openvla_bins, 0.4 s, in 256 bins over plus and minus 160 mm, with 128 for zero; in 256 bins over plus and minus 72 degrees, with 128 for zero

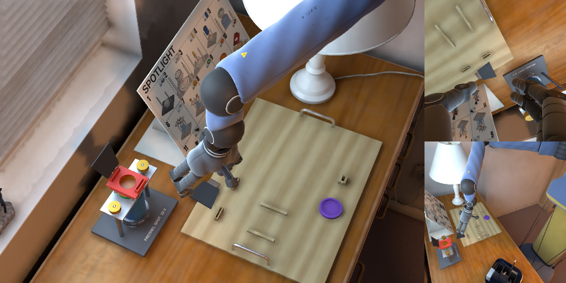R -21 83 1551, -17 41 90, -87 36 -33, 69, tips 0 -49 176, 15 43 174, -15 42 174. Base. Camera 2222, -1 -58 -81

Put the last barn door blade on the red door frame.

130 132 167 117 164 174 102 128 133 127 128 124 128 128 124 128 128 128 128
